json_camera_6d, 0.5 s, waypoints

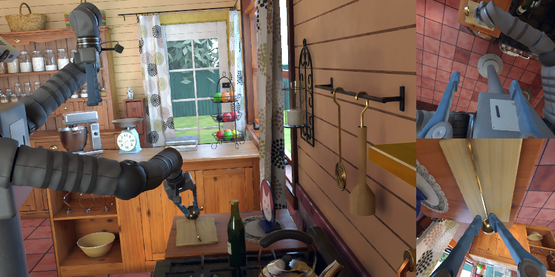R -62 264 1567, 29 75 59, -93 36 -1, 17. L -356 -119 1340, 7 98 17, 16 16 -97, 124. Camera 1382, -7 -98 -18
{"right": {"position": [-0.062, 0.264, 1.567], "rotation": [0.222, 0.552, -0.804, -0.931, 0.364, -0.008], "gripper": 0.017}, "left": {"position": [-0.356, -0.119, 1.340], "rotation": [0.984, -0.092, 0.150, 0.163, 0.160, -0.973], "gripper": 0.124}}

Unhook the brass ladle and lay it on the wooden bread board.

{"right": {"position": [-0.084, 0.168, 1.526], "rotation": [0.221, 0.552, -0.804, -0.933, 0.360, -0.010], "gripper": 0.017}, "left": {"position": [-0.356, -0.119, 1.340], "rotation": [0.984, -0.093, 0.150, 0.164, 0.161, -0.973], "gripper": 0.124}}
